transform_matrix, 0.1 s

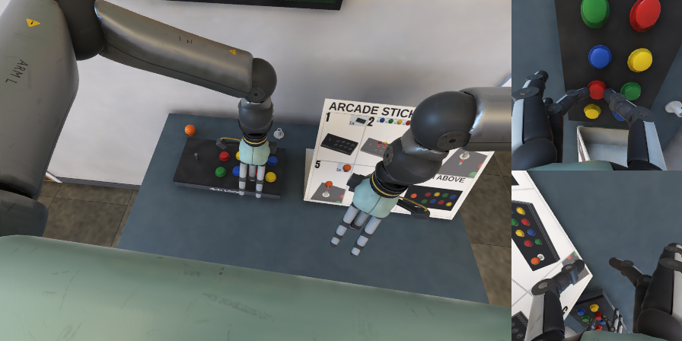R 357 -201 924, 0 1 -100, -94 35 0, 37, tips 0 -28 145, 23 98 133, 0 26 146, -23 98 133. L 471 61 864, -3 1 -100, 100 -1 -3, 18, tips 0 19 145, 23 -78 145, 0 -17 146, -23 -78 145. Base. Head 8 60. Camera 121 8 1475, 49 7 -87, 14 -99 0
right matrix: -0.351 -0.936 0.004 0.357 -0.936 0.351 0.009 -0.201 -0.009 -0.001 -1.000 0.924; gripper: 0.037; thumb: 0.000 -0.028 0.145; index: 0.023 0.098 0.133; middle: 0.000 0.026 0.146; ring: -0.023 0.098 0.133
left matrix: 0.014 0.999 -0.032 0.471 1.000 -0.013 0.011 0.061 0.010 -0.032 -0.999 0.864; gripper: 0.018; thumb: 0.000 0.019 0.145; index: 0.023 -0.078 0.145; middle: 0.000 -0.017 0.146; ring: -0.023 -0.078 0.145
base: 0.000 0.000 0.000
head: 0.139 1.045

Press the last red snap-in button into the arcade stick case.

right matrix: -0.351 -0.936 0.004 0.357 -0.936 0.351 0.008 -0.200 -0.009 -0.001 -1.000 0.924; index: 0.023 0.102 0.130; ring: -0.023 0.102 0.129
left matrix: 0.014 0.999 -0.032 0.472 1.000 -0.013 0.010 0.062 0.010 -0.032 -0.999 0.861; gripper: 0.004; thumb: 0.000 0.007 0.140; middle: 0.000 0.002 0.139; ring: -0.023 -0.079 0.144
head: 0.137 1.042
